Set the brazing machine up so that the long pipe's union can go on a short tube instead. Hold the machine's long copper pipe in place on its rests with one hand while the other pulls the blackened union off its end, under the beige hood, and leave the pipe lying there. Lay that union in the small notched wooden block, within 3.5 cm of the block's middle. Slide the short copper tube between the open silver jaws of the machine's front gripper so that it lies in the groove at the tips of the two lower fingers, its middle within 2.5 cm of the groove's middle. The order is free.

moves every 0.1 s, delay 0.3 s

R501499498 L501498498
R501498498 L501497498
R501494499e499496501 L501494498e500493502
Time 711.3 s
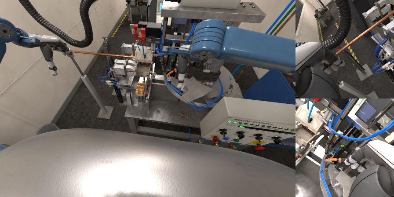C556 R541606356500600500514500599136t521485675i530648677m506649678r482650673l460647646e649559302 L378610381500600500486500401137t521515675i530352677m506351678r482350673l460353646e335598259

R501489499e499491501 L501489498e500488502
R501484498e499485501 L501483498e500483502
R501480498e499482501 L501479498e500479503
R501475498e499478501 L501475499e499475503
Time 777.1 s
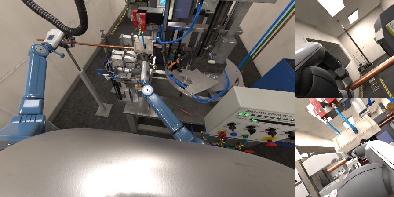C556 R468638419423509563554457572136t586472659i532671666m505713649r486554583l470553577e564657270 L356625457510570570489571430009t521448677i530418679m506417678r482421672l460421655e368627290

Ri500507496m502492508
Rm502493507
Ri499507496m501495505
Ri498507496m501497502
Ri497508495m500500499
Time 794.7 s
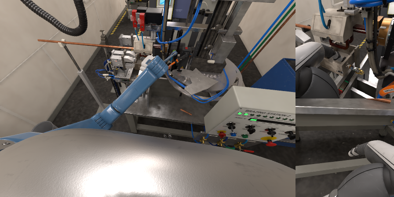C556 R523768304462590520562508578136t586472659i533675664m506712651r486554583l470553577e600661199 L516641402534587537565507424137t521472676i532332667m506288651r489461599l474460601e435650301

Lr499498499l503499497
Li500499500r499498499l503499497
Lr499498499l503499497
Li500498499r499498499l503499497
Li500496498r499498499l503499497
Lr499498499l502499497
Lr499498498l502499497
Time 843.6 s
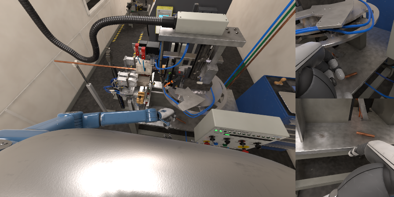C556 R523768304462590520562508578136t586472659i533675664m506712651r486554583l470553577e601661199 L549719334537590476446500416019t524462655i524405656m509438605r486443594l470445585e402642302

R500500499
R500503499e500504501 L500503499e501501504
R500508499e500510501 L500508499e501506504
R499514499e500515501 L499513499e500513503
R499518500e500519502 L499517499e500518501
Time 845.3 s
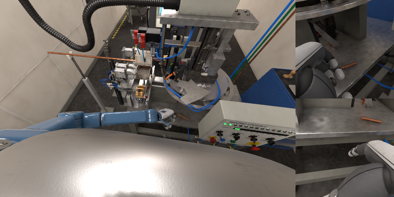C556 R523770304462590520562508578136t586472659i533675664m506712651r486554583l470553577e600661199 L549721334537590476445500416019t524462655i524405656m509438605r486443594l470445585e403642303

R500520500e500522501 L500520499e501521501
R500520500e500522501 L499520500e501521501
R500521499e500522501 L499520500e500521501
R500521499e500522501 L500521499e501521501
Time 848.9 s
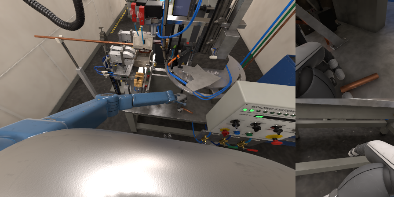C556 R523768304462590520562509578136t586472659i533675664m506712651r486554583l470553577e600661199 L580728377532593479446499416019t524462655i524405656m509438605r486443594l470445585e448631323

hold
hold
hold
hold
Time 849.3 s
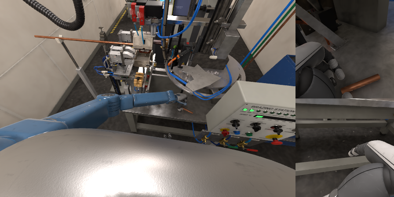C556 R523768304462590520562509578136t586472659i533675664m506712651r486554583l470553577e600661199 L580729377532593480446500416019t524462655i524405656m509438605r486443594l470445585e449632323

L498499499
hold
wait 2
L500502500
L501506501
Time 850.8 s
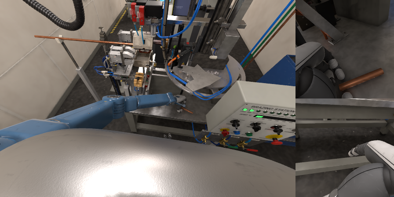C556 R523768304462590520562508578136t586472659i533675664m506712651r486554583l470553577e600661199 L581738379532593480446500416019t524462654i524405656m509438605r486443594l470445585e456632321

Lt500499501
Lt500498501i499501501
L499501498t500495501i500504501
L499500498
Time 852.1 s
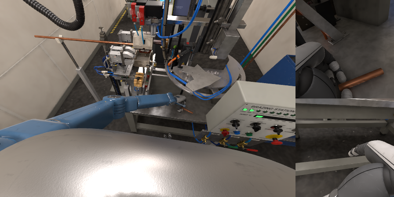C556 R523768304462590520562508578136t586472659i533675664m506712651r486554583l470553577e600661199 L581738379532593480446500416005t525454654i526417656m509438605r486443594l470445585e456632321

Lt500494497i501506496m500500498r500499498l500500498
Lt502486494i503513492m500500495r500500496l501500496
Lt503481491i504518489r500500496
Lt502484493i503515492m500500495r500500496l501499496
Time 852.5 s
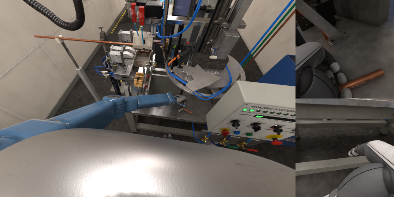C556 R523768304462590520562508578136t586472659i533675664m506712651r486554583l470553577e600661199 L581738379532593480446500416003t525453654i526419657m509438605r486443594l470445584e456632321

Lt502483492i503516491m500500496r500500496l501499496
Lm500500496r500500496
Lt502481492i504518491m500500496r500499496l500499497
L499498499m500500496r500499496l500499497
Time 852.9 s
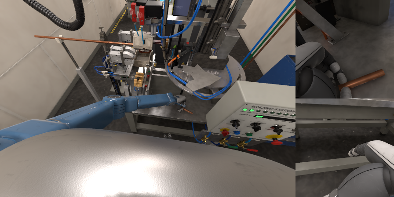C556 R523768304462590520562508578136t586472659i533675664m506712651r486554583l470553577e600661199 L581738379532593480446500416000t525450653i527421655m509438598r486443589l470444579e456633321

L499497499m500500496r499499496l500499497
L499495499m500499496r499499497l500499497
L499490499t502485493i503514492m500499497r499499497
L499486499t502489495i502510494m500499497r500499497l500499498
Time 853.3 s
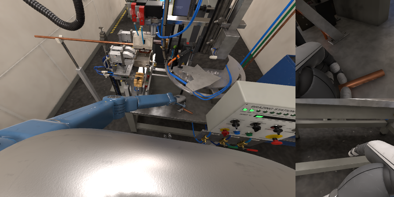C556 R523768304462590520562508578136t586472659i533675664m506712651r486554583l470553577e600661199 L581738379532593480446500416000t525450654i526421656m509438593r486442583l470443575e456632321

L499485499t502491496i502509495m500498498r500498498l500499498
L499486499t502489495i502511494m500499499r500498499l500499499
L499488499t502487494i503513493r499498499
L500491499r499498499
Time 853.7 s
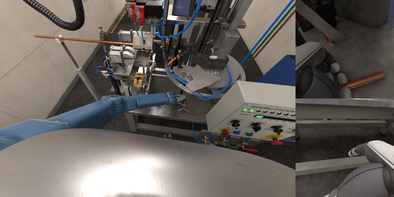C556 R523768304462590520562509578136t586472659i533675664m506712651r486554583l470553577e600661199 L581734379532593480446500416000t525450654i526421656m509437589r486441580l469441572e453632322

Lt501492497i501508496
hold
L499498499r500499500
hold
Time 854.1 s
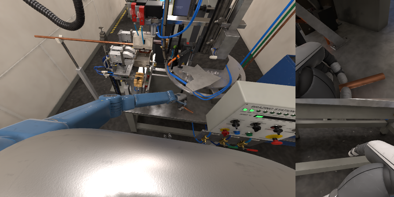C556 R523768304462590520562509578136t586472659i533675664m506712651r486554583l470553577e600661199 L581730379532593480446500416001t525450654i527421657m509436588r485439579l469440571e451632323

L499498499
hold
L497497498501499500500
L493495496502498500500
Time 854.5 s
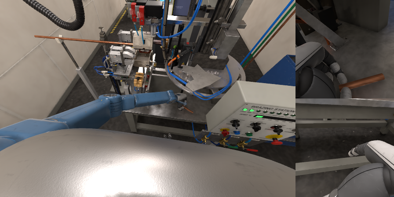C556 R523768304462590520562509578136t586472659i533675664m506712651r486554583l470553577e600661199 L581730379532593480446500416001t525451654i526421657m509436588r486438579l469440571e451632323

L487491493504495500500
L480487491506492500500t502491496i502509495m500500501l501500501
L474482489508490500500t502489495i502511494
L469479488509487500500t502486494i503513493e464524471
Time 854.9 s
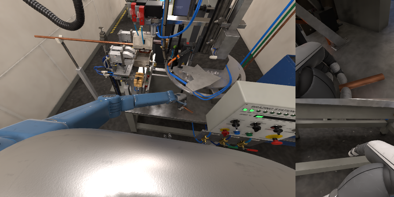C556 R523768304462590520562509578136t586472659i533675664m506712651r486554583l470553577e600661199 L579729378532593482448502415001t525451654i526421657m509436588r486438579l469440571e446635320

L466477486510485500500t502485493i503515491e466524468
L466476486511485501500t502483492i503517490
L467476487511485502500t503481491i503518489
L468475488510485502500
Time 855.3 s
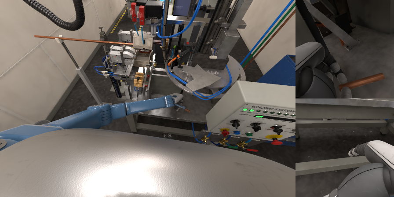C556 R523768304462590520562509578136t586472659i533675664m506712651r486554583l470553577e600661199 L568721375533594499463512408001t525450654i527421657m509436589r486438579l469440572e431645308

L468475488510485502500t504479490i500520488e486514473
L468475489510484502500e489511476
L469474489510484502500e493510477
L470473490510484502500e496510479
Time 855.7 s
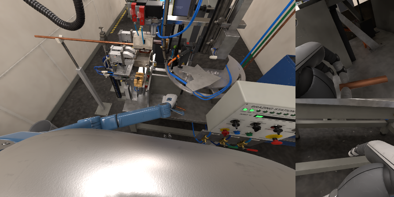C556 R523768304462590520562509578136t586472659i533675664m506712651r486554583l470553577e600661199 L554710371530593520483526405000t525450654i530421656m509436589r486438579l469440572e422653295

L470472490510484503500e499509481
L470471491510484503500e501508483
L470470492510484503500e503506486
L469470493510483503500e505506488
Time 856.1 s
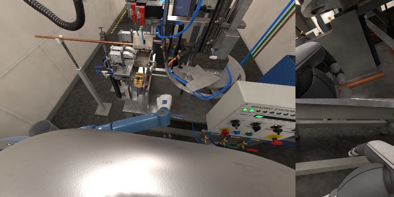C556 R523768304462590520562509578136t586472659i533675664m506712651r486554583l470553577e600661199 L540699368521589539505539408000t525450654i526422656m509436589r486438579l469440572e418656285

L469468495510483503500e507505490
L470467495509483503500e508504492
L470466496509483503500e510503496
L470465497509483503500e514507488
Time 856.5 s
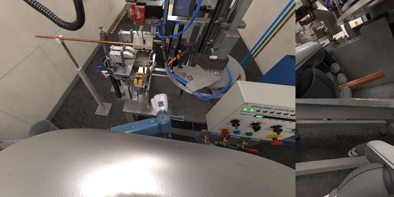C556 R523768304462590520562509578136t586472659i533675664m506712651r486554583l470553577e600661199 L527685366508583555524552418000t525450654i526422656m509436589r486438579l469440572e418659280

L470464498509483503500i504519489e521513471
L470462499509482503500e524513469
L469462500509482503500
L469461502509482503500
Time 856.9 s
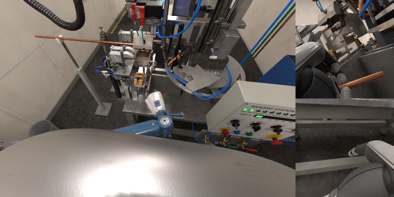C556 R523768304462590520562509578136t586472659i533675664m506712651r486554583l470553577e600661199 L513670365492576565539562432000t525450654i526422656m509436589r486438579l469440572e422662273

L469461504509482503500e521503494
L469460505509482503500e529506484
L469460505508482503500e530505487
R500499499 L469460505508482503500e525501501
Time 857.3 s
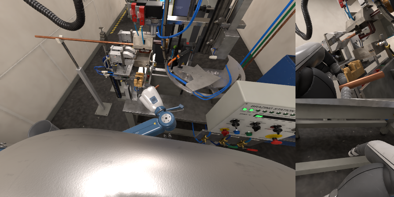C556 R523769305462590520562509578136t586472659i533675664m506712651r486554583l470553577e600661200 L499654366473567569552571452000t525450654i526421657m509436589r486438579l469440572e429664268

L470462507508482504500e527500502
L470464509508482504500e525498507
L472467508508483504500e524497508
L475471507507485504500e524497505
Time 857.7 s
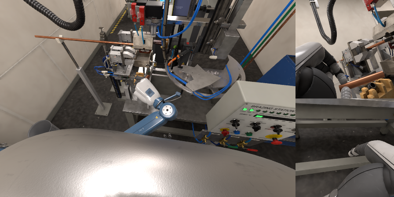C556 R523768305462590520562508578136t586472659i533675664m506712651r486554583l470553577e600661200 L485637368454559567559576473000t525450654i526421657m509436589r486438579l469440572e440665266

L481479505505488503500e519497505
L487485504503492502500
L493491502502495502500
hold
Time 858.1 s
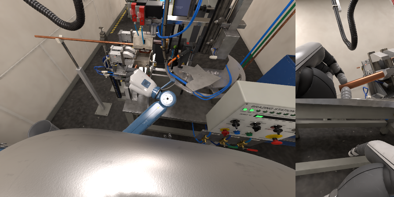C556 R523768304462590520562509578136t586472659i533675664m506712651r486554583l470553577e600661199 L472624371437551559559580494000t525450654i526421657m509436589r486438579l469440572e449664267

hold
L499499499
hold
L499499501
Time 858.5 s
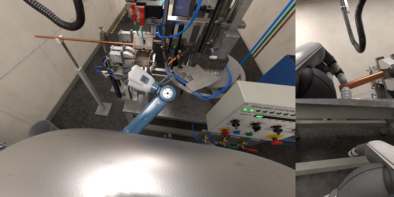C556 R523769304462590520562508578136t586472659i533675664m506712651r486554583l470553577e600661199 L470621372433548557558582499000t525450654i526421657m509436589r486438579l469440572e450664269

L499499504500501500500
L499500508499501500500
L499500512497502501500
L499500515497502501500
L500500516498502501500t504481490i504517490
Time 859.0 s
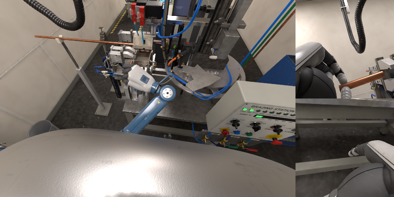C556 R523769304462590520562508578136t586472659i533675664m506712651r486554583l470553577e600661199 L470621373433548557557582499000t525450654i526421657m509436589r486438579l469440572e450663270

L501500518t504479489i504519489
L502499520
L502498521
L503498521
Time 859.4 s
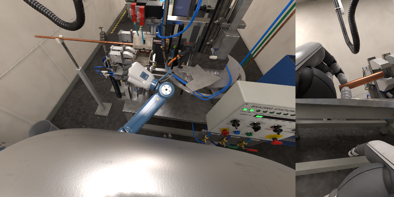C556 R523769304462590520562508578136t586472659i533675664m506712651r486554583l470553577e600661199 L470621380434549556556583494000t525450654i526421657m509436589r486438579l469440572e451662274

L503499520
L503499519
L502499516e501494516
L501499513e496494517
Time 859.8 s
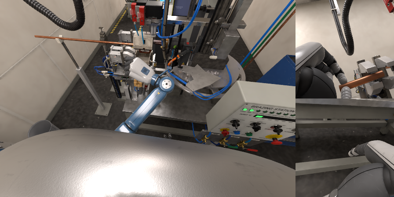C556 R523769304462590520562508578136t586472659i533675664m506712651r486554583l470553577e600661199 L471621389433549556556583494000t525450654i526421657m509436589r486438579l469440572e454660280

L500499510e495495514
L500500507e499496509
L500501504t503483492i503515492m500500499
L500502502t502487494i502511494m500499498r500499498l500500499
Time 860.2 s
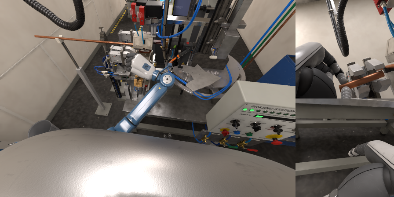C556 R523768304462590520562509578136t586472659i533675664m506712651r486554583l470553577e600661199 L472621396433549557556583495000t525450654i526421657m509436589r486438579l469440572e453657286

L500502501t502490496i501509496r500500499
L500502500
Lm500501501l501500501
hold
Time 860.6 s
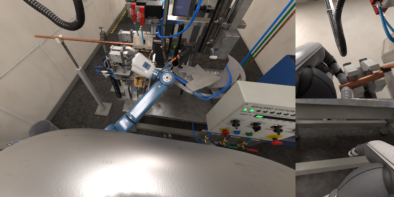C556 R523768304462590520562508578136t586472659i533675664m506712651r486554583l470553577e600661199 L473622398434549557556583494001t525450654i526421657m509435588r486438578l468440571e453657287

hold
Lt501495498i501505498
Lt500500499i500501500m500499499l500500499
Lt500501500i500499500
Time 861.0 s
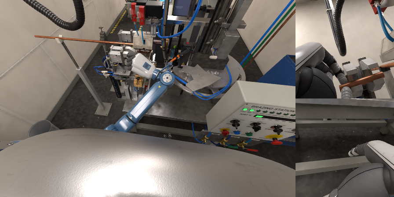C556 R523768304462590520562508578136t586472659i533675664m506712651r486554583l470553577e600661199 L473623399434549557556583494001t526450655i526421657m509436588r486438579l469440572e453657287

hold
Lt500501500i500499499
hold
Lt500505500i499495499m500501501r500500501l500500501
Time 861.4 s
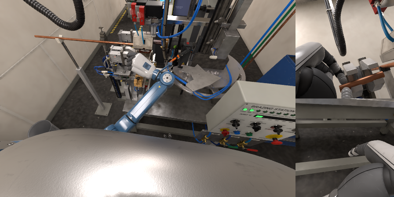C556 R523768304462590520562508578136t586472659i533675664m506712651r486554583l470553577e600661199 L473623399434549557556583494004t525452655i526419658m509435587r486438578l468440571e453657287

Lt500509501i499489499m500503508r500500505l502504504
Lt499508500i499489499m500503511r500505507l501502506
Lt499503500i499495500m499501512r500502507l501503509
Lt500499499m499500509r500504506l501501507
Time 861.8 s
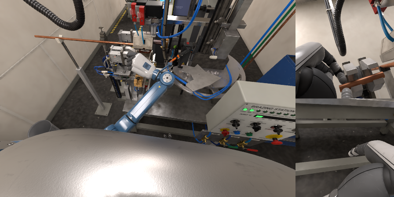C556 R523768304462590520562508578136t586472659i533675664m506712651r486554583l470553577e600661199 L473623399434549557556583494009t525455655i525416657m509436588r486439579l468440571e453657287

Lt500498500m500500506r500503505l501500504
Lr500502504l501500502
Lm500500502r500500503l500500503
Lr500499502
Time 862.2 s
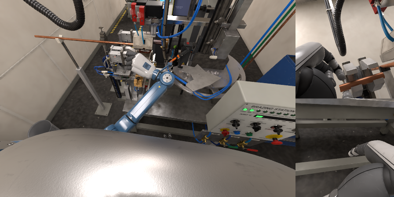C556 R523768304462590520562508578136t586472659i533675664m506712651r486554583l470553577e600661199 L473623399434549557556583494016t525460654i524407657m509438603r486443588l469444581e453657287

Lr500499502l501500502
Lr500499502
L499499498
L498499495
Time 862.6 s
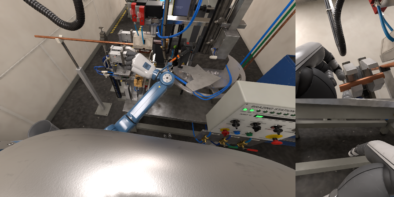C556 R523768304462590520562508578136t586472659i533675664m506712651r486554583l470553577e600661199 L473623399434549557556583494015t525459655i524408657m509439605r486444593l470444585e453657287

L498499492
L498499490
L497499488
L497499486
L498499481
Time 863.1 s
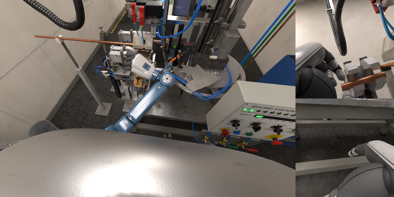C556 R523768304462590520562508578136t586472659i533675664m506712651r486554583l470553577e600661199 L472623396434549557556582494015t525459655i524408657m509439605r486443594l470444585e453658285

L499499475
L499499469
L499500466e493507482
L499500465e493506482
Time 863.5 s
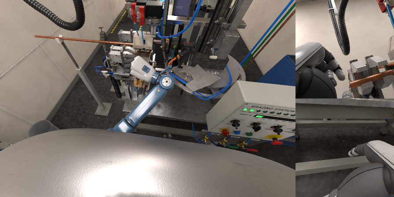C556 R523768304462590520562509578136t586472659i533675664m506712651r486554583l470553577e600661199 L472623388434549557556582494015t525459655i524408657m509439605r486443594l470444585e451660280

L498500465e494506481
L499500469e496505483
L499499475
L499499484
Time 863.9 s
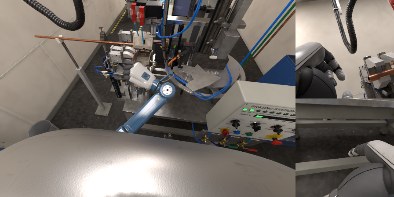C556 R523769304462590520562508578136t586472659i533675664m506712651r486554583l470553577e600661199 L472623376435549557556582494015t525459655i524408657m509439605r486443594l470444585e448663271

hold
hold
hold
hold
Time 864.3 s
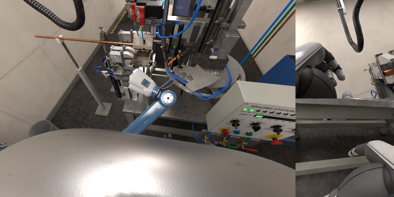C556 R523769305462590520562508578136t586472659i533675664m506712651r486554583l470553577e600661200 L472623367434549557556582494015t525459655i524408657m509439605r486443594l470444585e447665267

hold
hold
hold
hold
